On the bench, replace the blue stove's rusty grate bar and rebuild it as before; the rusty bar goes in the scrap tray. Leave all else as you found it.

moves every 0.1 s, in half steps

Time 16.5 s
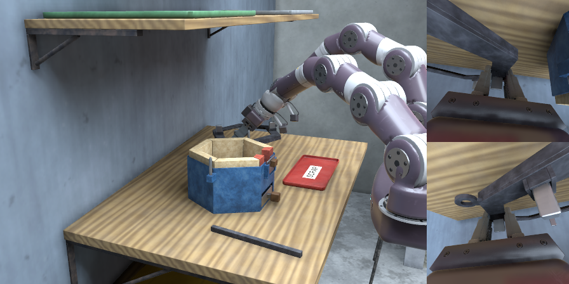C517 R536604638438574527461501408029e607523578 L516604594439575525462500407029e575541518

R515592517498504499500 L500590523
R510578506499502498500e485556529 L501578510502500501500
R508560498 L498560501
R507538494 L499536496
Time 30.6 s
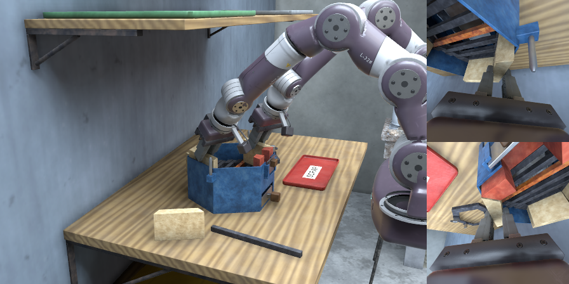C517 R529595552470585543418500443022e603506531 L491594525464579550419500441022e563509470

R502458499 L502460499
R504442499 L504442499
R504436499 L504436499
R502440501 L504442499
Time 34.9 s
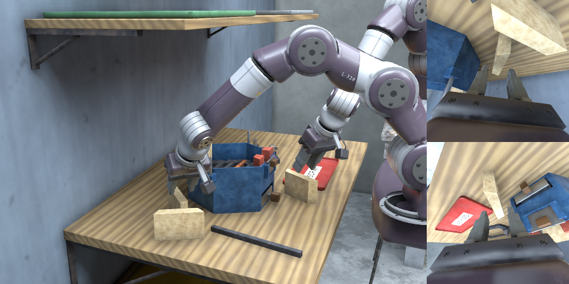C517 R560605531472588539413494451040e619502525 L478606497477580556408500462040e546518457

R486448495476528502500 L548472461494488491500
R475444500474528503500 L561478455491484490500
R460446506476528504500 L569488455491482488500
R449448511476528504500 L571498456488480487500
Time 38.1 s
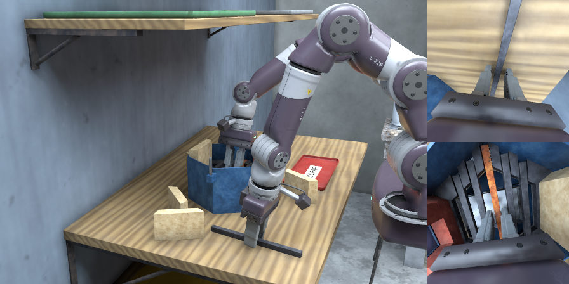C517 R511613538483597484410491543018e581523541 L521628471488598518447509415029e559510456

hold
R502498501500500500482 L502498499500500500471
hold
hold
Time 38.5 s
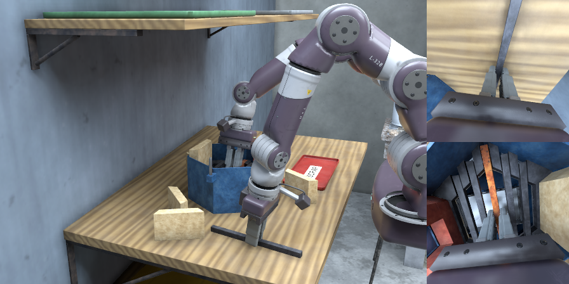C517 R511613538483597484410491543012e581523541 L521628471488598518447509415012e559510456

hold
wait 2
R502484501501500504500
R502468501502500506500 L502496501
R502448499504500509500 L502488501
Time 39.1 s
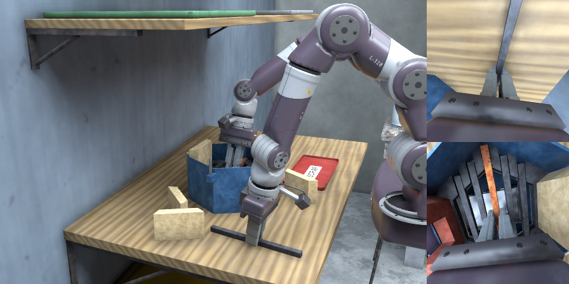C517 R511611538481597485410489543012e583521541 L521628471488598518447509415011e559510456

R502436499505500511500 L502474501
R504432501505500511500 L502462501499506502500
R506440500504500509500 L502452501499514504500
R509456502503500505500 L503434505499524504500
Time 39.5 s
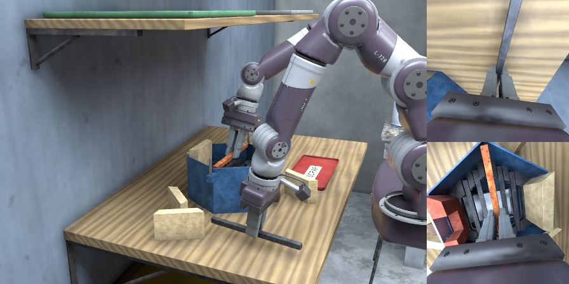C517 R511598538474596489411481542012e590514539 L521622471487598518443507418011e563505456

R513466503 L502418508500530506500
R531470506 L504412514498534509500
R549468512498500499500 L504410522498536509500
R567466518497500497500 L504412530498538509500
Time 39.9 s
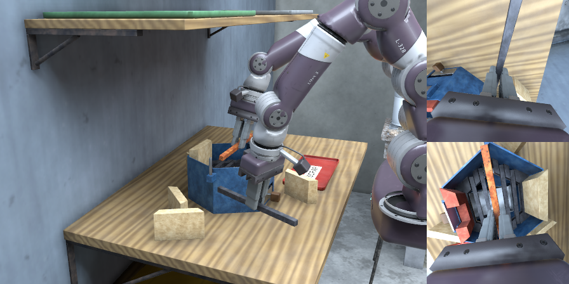C517 R517592539473596489412480542012e596509539 L521604474487597519425503434011e577498454

R579466525498500494500 L502422539498538509500
R591468530498500494500 L499434550498538509500
R598472534498500494500 L494446557498538509500
R600484542498500492500 L495458566500538508500
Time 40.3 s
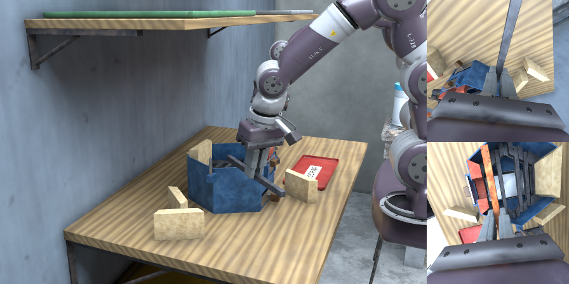C517 R535585545476596488411483542012e611501541 L521590483487597521410497457011e583495455

R600496548498500492500 L492468572500538506500
R593510554496500493500 L490478581500538506500
R588524558496500491500 L489486586500536508500
R580538562497500490500 L488492588500538508500
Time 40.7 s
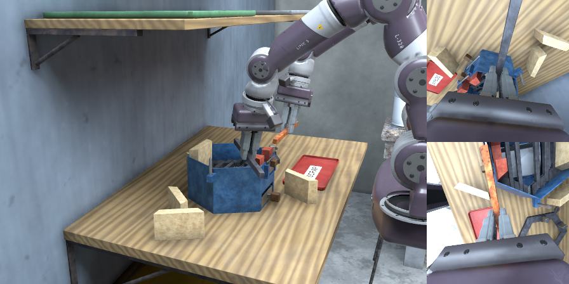C517 R554588556481597485410489543012e622497543 L519586500488597523402492483011e580496460

R572548562498500492500 L488498588500538508500
R566560561498500492500 L486504588500538508500
R559568561498500492500 L486508588500536508500
R553572560500500494500 L484514587500536508500
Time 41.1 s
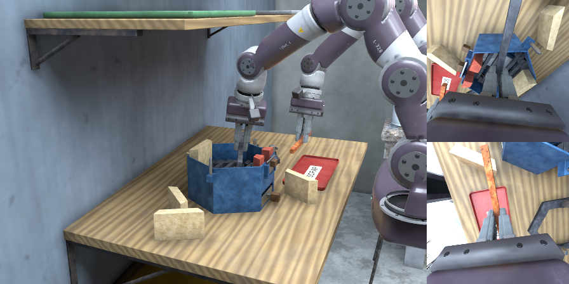C517 R568600569486597482410494543012e621500549 L515587518490596525401487510011e573500469

R550574557500500494500 L483520583500536508500
R544570550498500494500 L483522571500534508500
R538562544498500494500 L484522558500528506500
R529546532 L488518540501522504500
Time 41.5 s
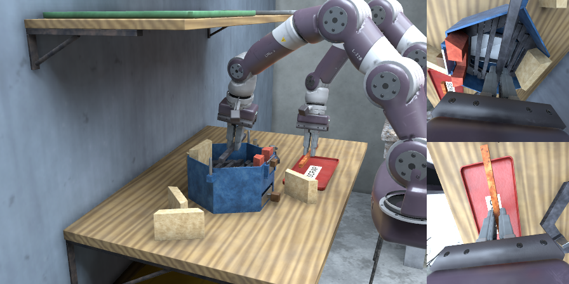C517 R576615580490598481410499543012e616506560 L512591534491596526408482534011e566507479

R520532520 L493514527501514504500
R510514508 L497506511
R506504500499500498500 L501500502501502502500
hold
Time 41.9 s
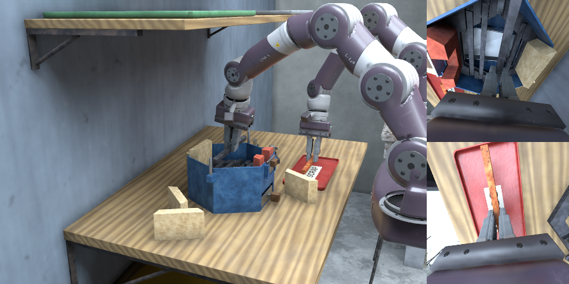C517 R579620583491598481409500543012e614508563 L510594538491596526410481540011e564509482

R500496500500500500500
hold
hold
R501496496 L501498496
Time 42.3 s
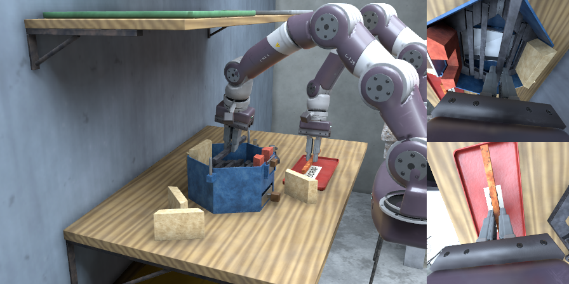C517 R579619583491598481409500542012e614508563 L510594538491596526410481540011e564509482

L500498494
hold
L501496496
hold
hold
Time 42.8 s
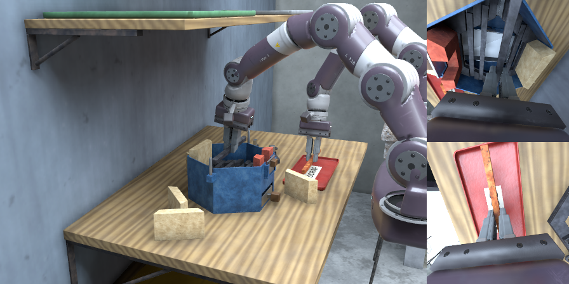C517 R579619582491598481409500542012e614508563 L510594537491596526410481540011e564509481

R503508497 L503498497502502499500
R507520494 L507500494
R505528495 L505506495501502498500
R503530497 L503510497499500496500
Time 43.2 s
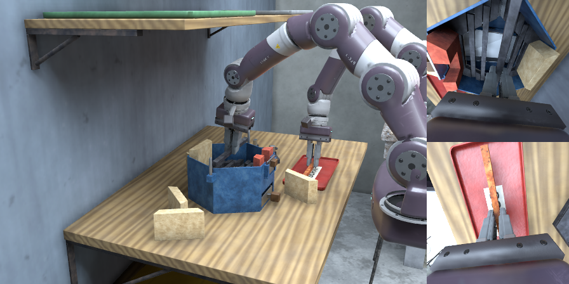C517 R580624582491598481409500542012e613510565 L511595537493596527411482541011e564509481

R503524497 L501518498499500496500
R501516498 L501524498497500495500
R503506497 L501532498496500491500
L501540498495500489500
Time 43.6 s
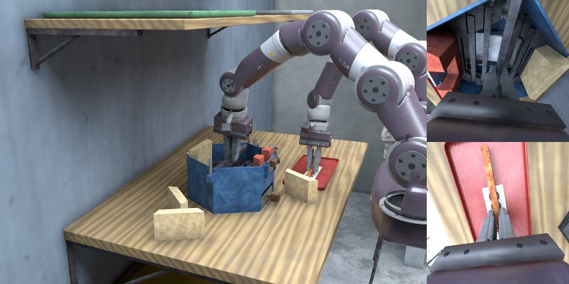C517 R580628582491598481409500543012e611512566 L511602537498597524410488541011e560513484

L501536498497500490500
L501524498498500494500
L501510498
hold
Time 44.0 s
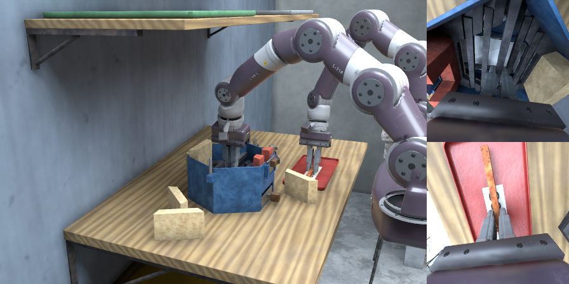C517 R580628582491598481409500543012e611512566 L511607537502597523409492542011e557516486

L503496497500500500500
hold
hold
L501500498
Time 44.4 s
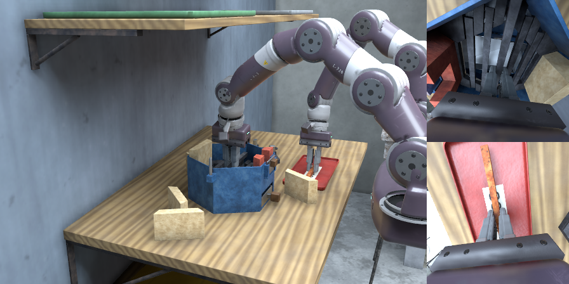C517 R580628582491598481409500543012e611512566 L511607537502597523409492542011e557516486

L501506498
L503514495
L503518495
L501518498
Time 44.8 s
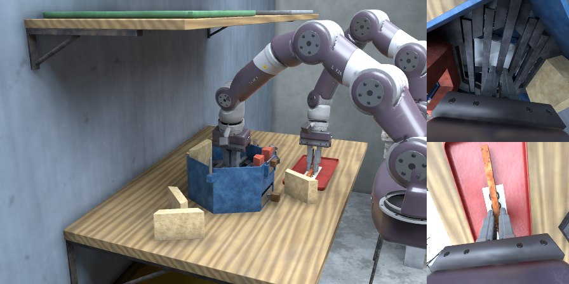C517 R580628582491598481409500543012e611512566 L511611537502597523409492542011e556518486

L501516498
L501508498
hold
hold
R501498498500500500514 L501500498500500500510
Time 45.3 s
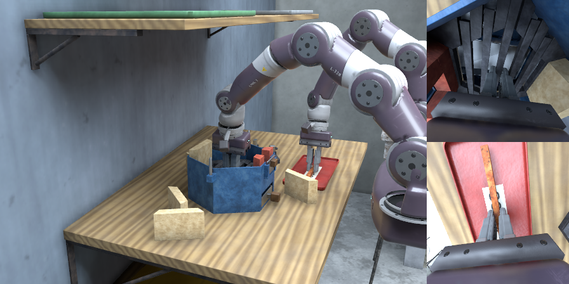C517 R580628582491598481409500542012e611512566 L511612537501598522409492541011e556519487

L501500498500500500507
L502498499502500499500
hold
R499496498 L501496498
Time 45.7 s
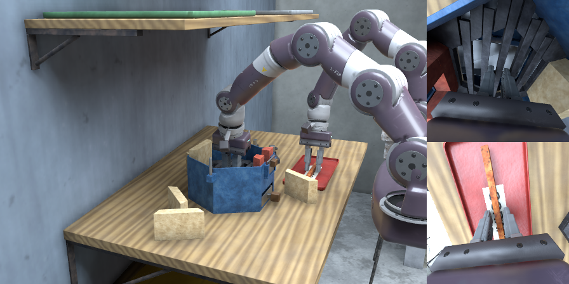C517 R580628582491598481409500543026e611512566 L511613537502597522409492541018e556519487

R499484498 L501490498
R502472499 L501480498
R503470497502498499500 L501472498
R501472498504494501500 L501468498
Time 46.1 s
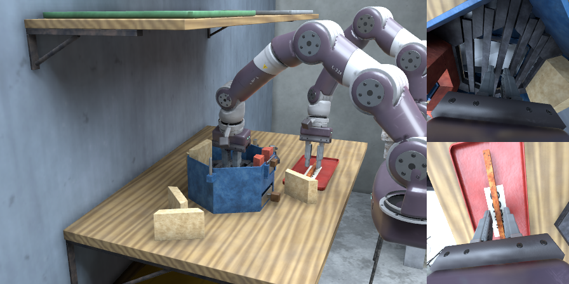C517 R580624582491598481409500542026e613510564 L511610537502597522409492541018e557517486

R499476496511488501500 L499470498504496499500
R500478492515482502500 L499472496506490498500
R497476482519476501500 L494464491508486500500
R497474472521472503500 L488456487512482499500
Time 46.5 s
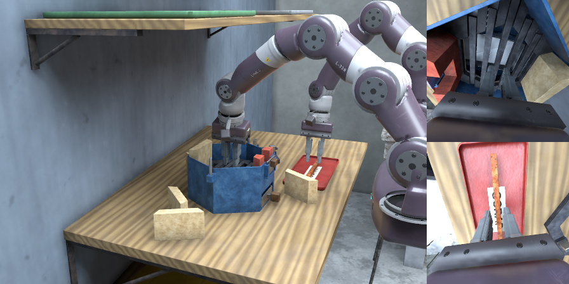C517 R579619580492599490405495530026e616506558 L510603536500597526407491535018e558514483

R494474460523472502500 L477452477514478498500
R491474451525470502500 L466452465516476498500
R486474446525470502500 L453456456516476500500
R483476442523470502518 L446462450516474500525
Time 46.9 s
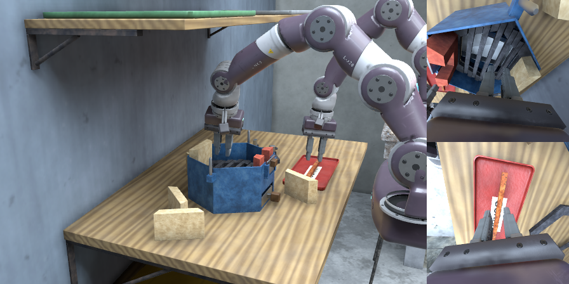C517 R577614571491599507401490508026e620501547 L503593530496593537402489518018e559510476

R482476441523470502500 L437470450516474498500
R480474439523470502500e520490459 L435480449516474498500
R478474440523470502500e512488466 L435492449516476498500
R477476438521470503500e503488470 L436502446516474498500e481506482
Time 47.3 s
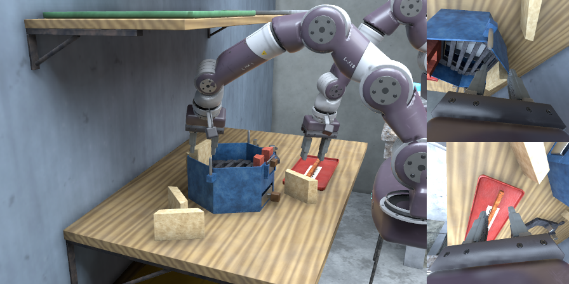C517 R573609560487597520401489487044e624499538 L491589520491589545401489501043e554510469

R476478434521470503500e503494470 L443518442515474496500
R476480432523470502500e500502469 L453532440515474494500
R475484430523470502500e494506469 L466540441515474494500
R475488430523472502500 L479544444514476496500
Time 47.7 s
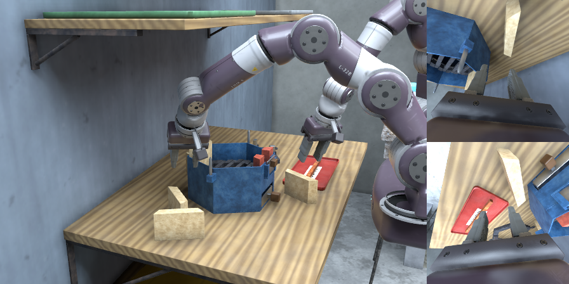C517 R568605546479592533407492464044e624499532 L480594508485584553402494481043e548515462

R477494436521474503500e486508479 L489544451512478497500e481508474
R479500444519476503500e479514466 L496538460510482497500
R484504457515480502500e478512471 L501530473506486498500
R490506471508488500500e484510479 L502520483504492499500
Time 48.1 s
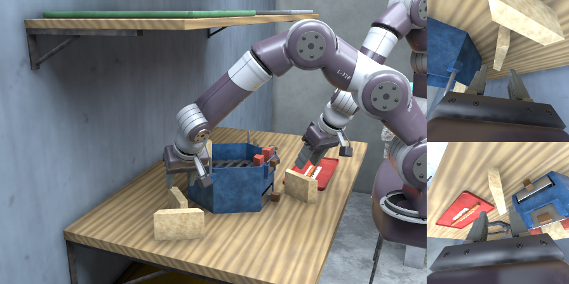C517 R562604532470586542416498446044e620501525 L477603498479579557406499467043e545517458

R497502488504494499500e493506489 L502506493502496499500
Re497502497 L504500499
hold
hold
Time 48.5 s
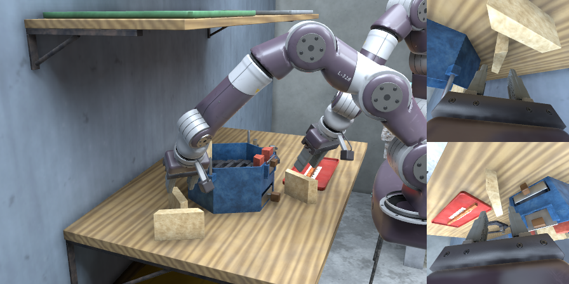C517 R561604530469584544418500443044e619502523 L477605497478579558407500464043e544517457

L502498501
hold
R504500501 L503498503
R505500503 L503496505
hold
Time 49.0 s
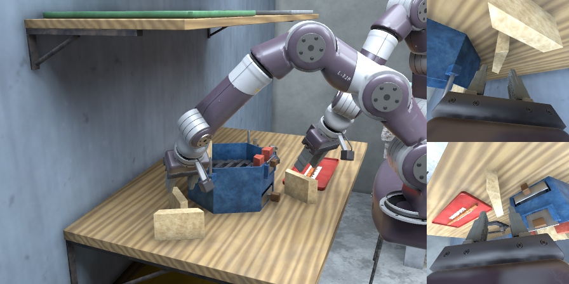C517 R562604530469585544418500443044e619502523 L477605497478579557407500464043e545517457

hold
hold
R496512507 L500510508
R491526515498500501500 L498522517501500502500
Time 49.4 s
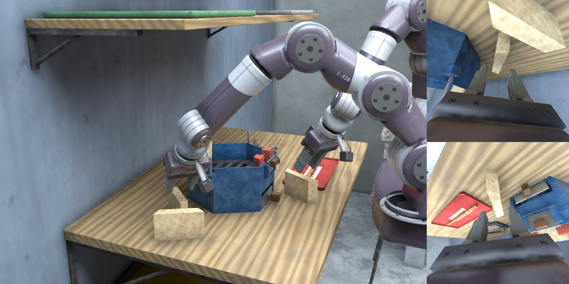C517 R561606531469585543418500443044e618502523 L477606498478579558407500464043e544518458

R487536520 L494532524
R487538522 L493534527
R490530517 L495526520
R497520511 L499516513
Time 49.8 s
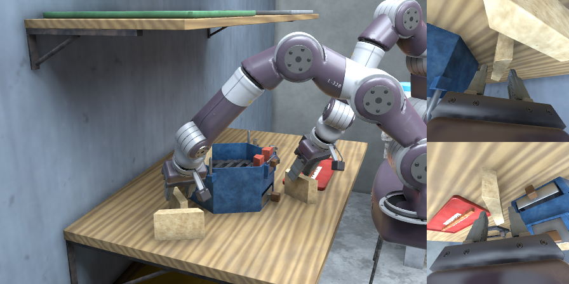C517 R558614535469585543418499443044e612506523 L475613503478579558407500464043e541522460

R500508506 L502506506
L503500503
R502498499 L502498501
R502498499501500502460 L502498499500500500460
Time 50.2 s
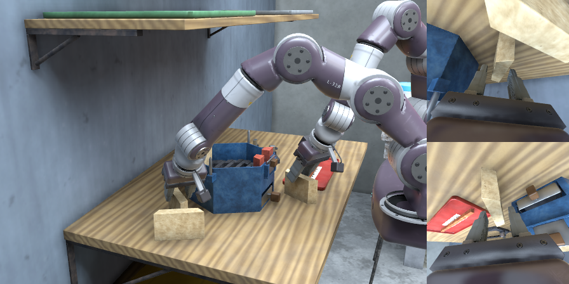C517 R558614535469585543418499443044e611507523 L475614504478579558407500464043e540523461

R502498499500500500460 L502498499500500500460
R502498501500500500460 L502498501500500500461
R502500501500500500490 L502498501
R502498501500500500490 L502496501
